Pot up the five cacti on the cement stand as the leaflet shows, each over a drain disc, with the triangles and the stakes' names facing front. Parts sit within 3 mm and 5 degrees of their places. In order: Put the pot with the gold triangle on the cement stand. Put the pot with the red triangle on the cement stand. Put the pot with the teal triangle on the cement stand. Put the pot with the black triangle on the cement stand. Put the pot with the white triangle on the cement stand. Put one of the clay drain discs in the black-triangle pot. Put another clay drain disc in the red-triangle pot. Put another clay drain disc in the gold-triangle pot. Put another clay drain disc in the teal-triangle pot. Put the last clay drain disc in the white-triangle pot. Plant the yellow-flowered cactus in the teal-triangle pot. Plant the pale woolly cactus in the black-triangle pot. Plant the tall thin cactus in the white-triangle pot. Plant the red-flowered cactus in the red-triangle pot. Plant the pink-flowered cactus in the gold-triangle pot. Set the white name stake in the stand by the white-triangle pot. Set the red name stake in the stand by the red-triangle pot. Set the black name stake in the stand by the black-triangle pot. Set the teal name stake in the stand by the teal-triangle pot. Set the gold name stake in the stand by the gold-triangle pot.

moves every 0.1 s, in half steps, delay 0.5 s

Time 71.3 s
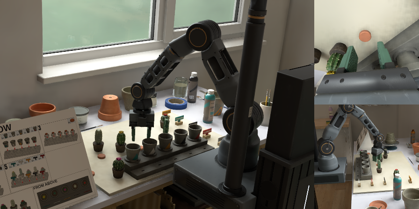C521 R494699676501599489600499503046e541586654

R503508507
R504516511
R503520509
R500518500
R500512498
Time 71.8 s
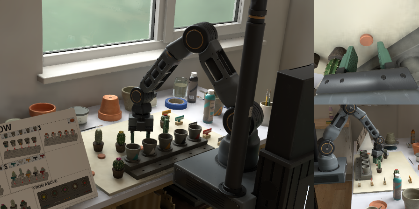C521 R494701676501599489600500503046e541586654

R500508498
hold
R498502500
hold
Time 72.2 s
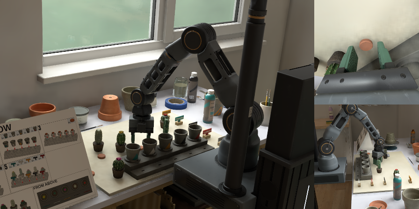C521 R495704677501599489600500503046e539588656

R500500500
hold
hold
hold
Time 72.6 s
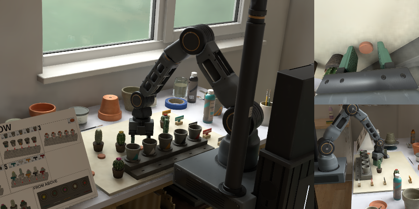C521 R495706677501599489600500503046e538589656

R502500500
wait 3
R500498500500500500460
R500498500500500500460
R500500500500500500460
hold
R500500500500500500460
R500500500500500500465
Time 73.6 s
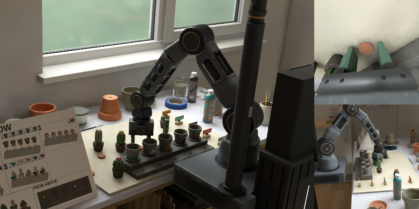C521 R495706677501599489600500503046e539589656

hold
hold
R500490500
R500472500
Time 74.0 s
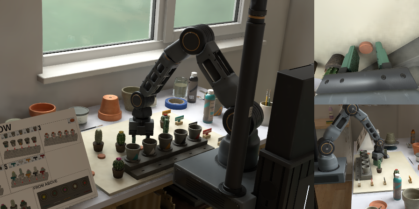C521 R495706677501599489600500503030e539589656

R504450499
R511426496
R520414489
R532414481500500500500
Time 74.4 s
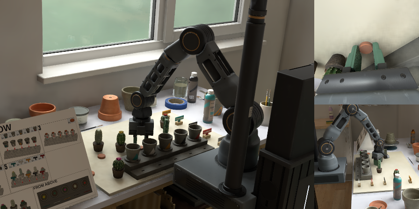C521 R495706677501599489600500503028e539588656

R545426474
R561444466
R572468462
R574488461
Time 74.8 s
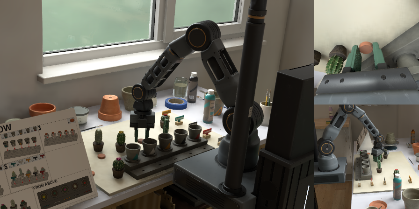C521 R496695676500599489600500503028e545583653

R559506468
R534518482
R511518494
R502508498
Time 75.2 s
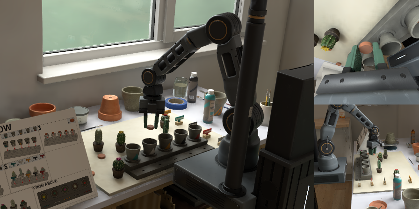C521 R508678670500599490600500503028e564573641

hold
hold
hold
R500500500
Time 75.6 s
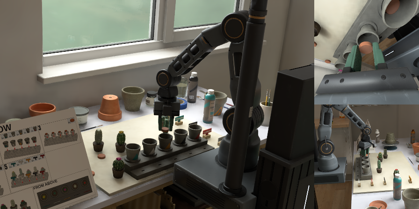C521 R518680665500599489600500503028e569572638

R500502500
R502506498
R505512497
R504516499
R500516500
R500514500
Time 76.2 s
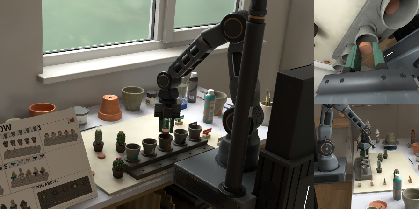C521 R518681664500599489600500503028e569572638

R500510498
hold
hold
R500500502
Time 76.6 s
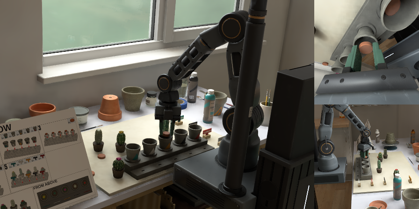C521 R519684664501599489600500503028e567572639

hold
R500500500500500500511
hold
hold
hold
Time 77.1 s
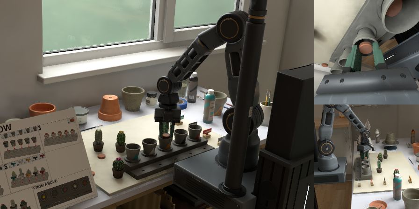C521 R519685664501599489600500503028e566572640

hold
hold
hold
hold
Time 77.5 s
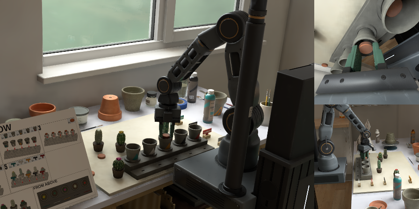C521 R519685664500599489600500503032e566572640

R494488499500500500507
R482476499502498500500
R452480495506494501500
R423492490510488500500
R403498488512484500500
R398498490516482503500
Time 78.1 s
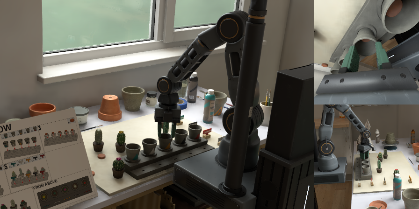C521 R519685664501599489600500503039e567572640

R398500490518482503500
R401502488518480503500
R399508488517480505500
R400516490515480507500
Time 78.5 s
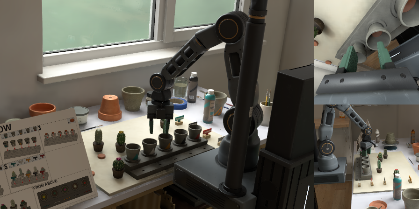C521 R506681662501600495600499510046e560574640

R402530490513482506500
R408542489513486504500
R425558490509490504500
R442566494506492503500
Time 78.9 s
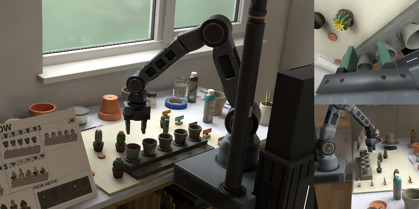C521 R487681660500600506598499522046e550577639

R467560500504496503500
R487544502
R498522502
hold
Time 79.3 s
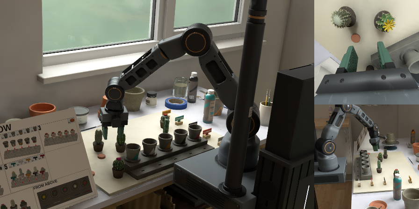C521 R464689657494598517594499535046e531589638

hold
hold
R504508503
R505518505
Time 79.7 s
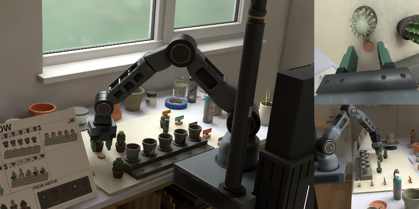C521 R458700656493598519593499537046e525596638

R503522507
R501518504
R499514504
R500510502
hold
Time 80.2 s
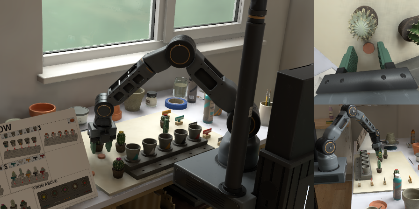C521 R458701657493598519593500537046e524596639

hold
hold
R500500500500500500460
R500500500500500500460
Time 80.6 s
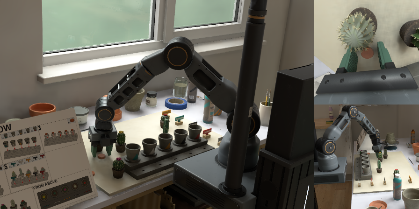C521 R458705658493598519593500537046e523598639

R500500500500500500460
hold
hold
R500500500500500500461
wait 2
R500488500
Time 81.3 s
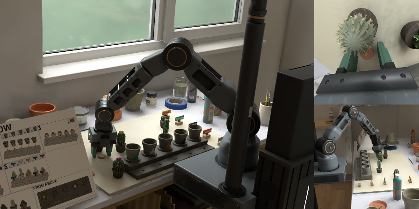C521 R458705658493598519593500537043e523598639

R500468500
R507440497
R514416492500498500500
R527406485
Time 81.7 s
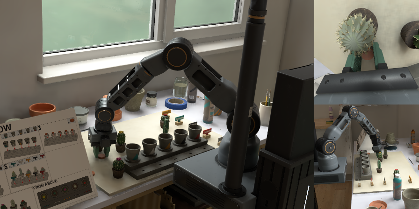C521 R458705658493598519593500537028e523598639

R543410475500498500500
R561428464500494500500
R577454455500492498500
R584478450500492498500
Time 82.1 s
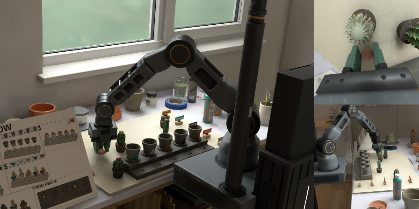C521 R459696657492598519593500537028e529591638

R584496452500492498500
R568508462498494500500
R543518475
R521518487
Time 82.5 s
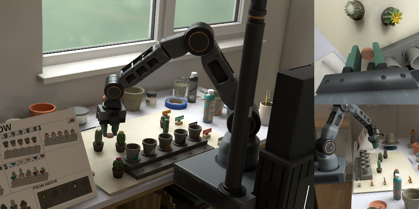C521 R468680652491598519592501540028e541582635

hold
hold
hold
R502506500
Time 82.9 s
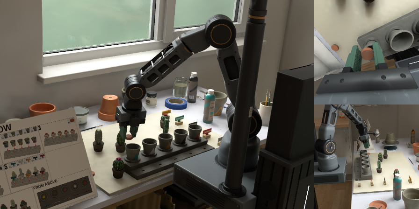C521 R486678642490598518589501545028e555575631

R502512498
R501516496
R500516498
R500512500
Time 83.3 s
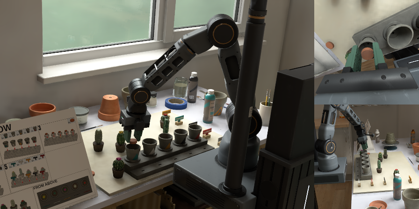C521 R487680641490598518589501545028e555575631

R500508500
R500506500
hold
hold
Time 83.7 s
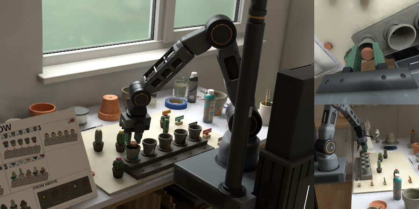C521 R488683641490598518589500545028e553576631

hold
R500498500500500500511
hold
hold
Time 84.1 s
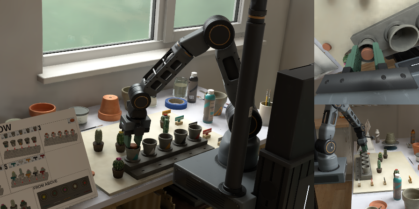C521 R488685641490598518589500545028e552576631

hold
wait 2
R500500502
hold
hold
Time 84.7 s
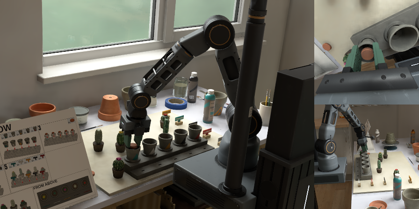C521 R488684641490598518589500545034e553576631

hold
R496488497500494500506
R489476494502486500500
R474480487502466500500
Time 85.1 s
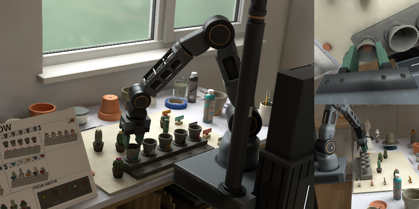C521 R488684641490598518589500545039e553576631

R461492479502444500500
R458498476502432502500
R461498479502430502500
R463498481502428502500
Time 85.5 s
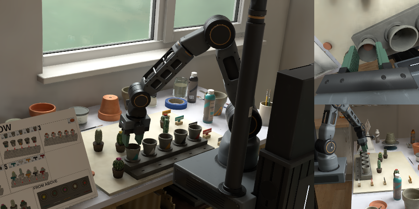C521 R487682640489598518587500549045e554575631

R465498481502428502500
R467500482499428504500
R467500482499428504500
R469500482499428504500
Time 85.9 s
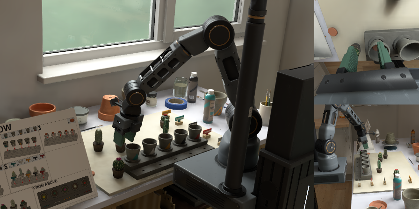C521 R478681636481597513556500583045e551576630

R471502480499428504500
R469504480499428504500
R469506478500426502500
R469510478498426502500
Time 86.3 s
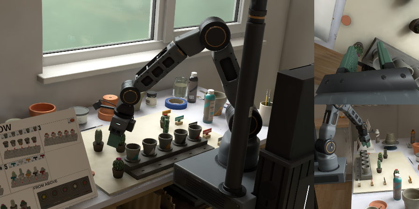C521 R471680631475597501505500600045e548578631

R469516480497428504500
R465526479497428504500
R465538477497430504500
R467554478496440501500
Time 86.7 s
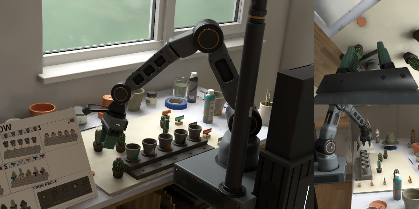C521 R464681627476596487453500588045e542581632

R471564482498454502500
R482560489500474502500
R493544493
R499522496500498500500
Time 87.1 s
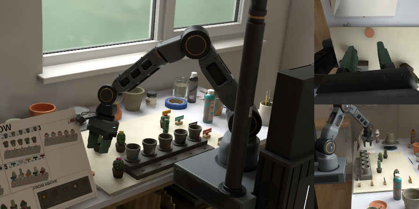C521 R457687622485595474414500552045e532588633

R500506500
hold
hold
hold
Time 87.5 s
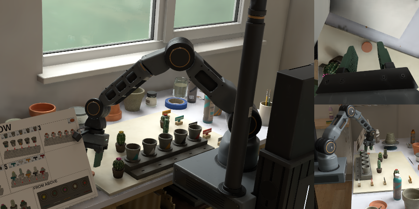C521 R453699619490595471405500531045e523597632

hold
R502508500
R504516501
R504520499
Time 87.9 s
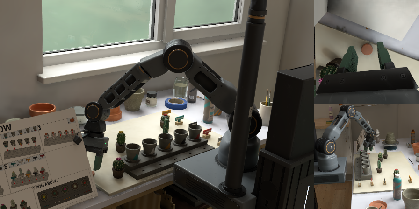C521 R453700619491595471405500531045e522598632

R501518496
R499514496
R499508496
hold
R500500500
hold
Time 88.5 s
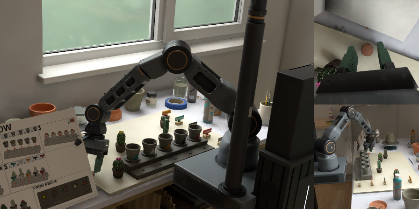C521 R453703619491595471405500531045e521600632

R500500502
R500500500500500500460
R500500500500500500460
R500500500500500500460
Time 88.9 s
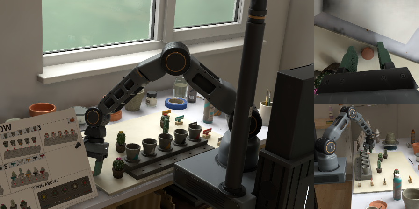C521 R453705618491595471405500531045e520600632

R500500500500500500460
R500500500500500500466
hold
R500496500
R502480500
R506458503
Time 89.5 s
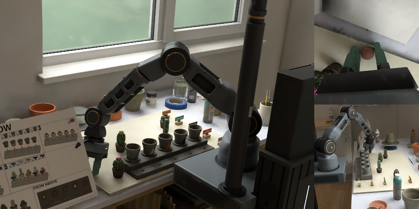C521 R453705618491595471405500531029e520600632

R516432511500502500500
R531418520500504500500
R549418531500506500500
R562430538498508500500
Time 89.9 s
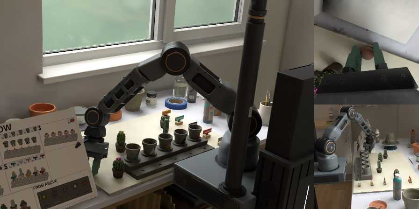C521 R453704618491595471405500531028e520600632

R573444544498510500500
R581458547500512498500
R584472550500514498500
R586484552500516498500
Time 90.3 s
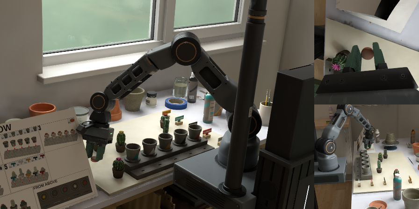C521 R459687622489595471406500534028e532588633

R588494555500516498500
R588500555500514498500
R586504552500512498500
R577506547500510500500
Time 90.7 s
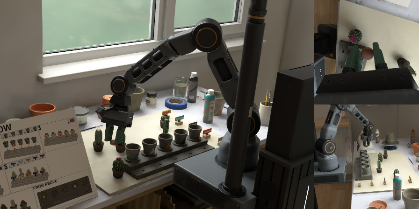C521 R476677633486595471409500542028e548578636

R551514532502506500500
R527520517
R511514506500500498500
hold
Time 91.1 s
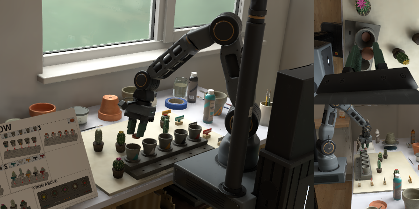C521 R494677645484595473415500552028e562573637

R500500500
hold
hold
hold
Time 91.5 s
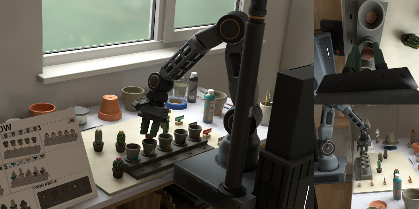C521 R502680649483595474416500554028e565572638

R500506502
R502512502
R502516500
R500516500500502500500
R500512500
R500508500
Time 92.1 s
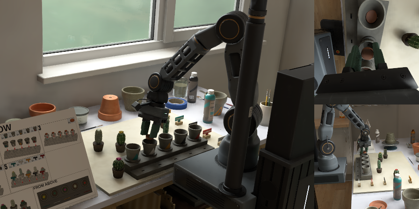C521 R502680649483595474416500554028e565572638

hold
hold
hold
R500500500500500500510
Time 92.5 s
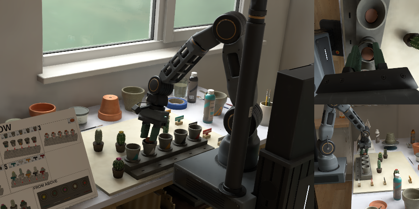C521 R502683649483595474416500555028e562573639

hold
hold
hold
hold
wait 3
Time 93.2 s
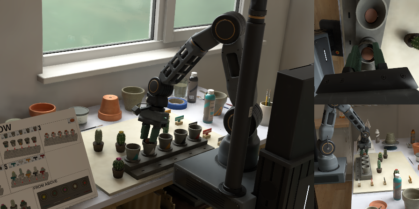C521 R502684649483595474416500555028e562573639

hold
R497486504500502500515
R490476508502506498500
R471480525507520495500
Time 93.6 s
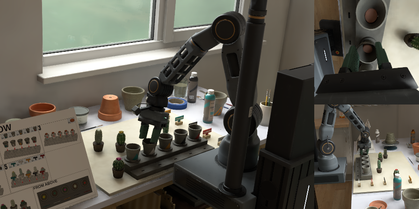C521 R502684649483595474416500555038e562573639

R452492540512534490500
R442498548513546486500
R444500551515554484500
R446502551513558482500
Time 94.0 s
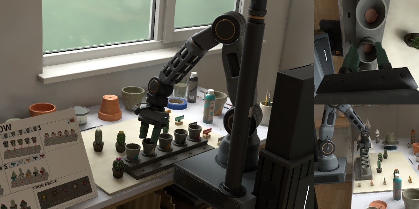C521 R501682650483595474417500556038e563573639

R446502549512556480500
R447506545509550481500
R450510542507542485500
R466518530504528491500
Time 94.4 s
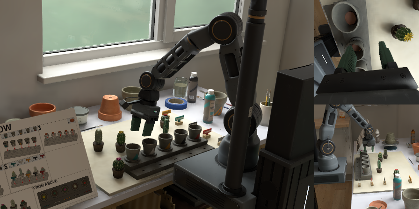C521 R491680658485598487436501576053e556575641

R483520517503514496500
R495512505
R498504502
R500500500500500500500
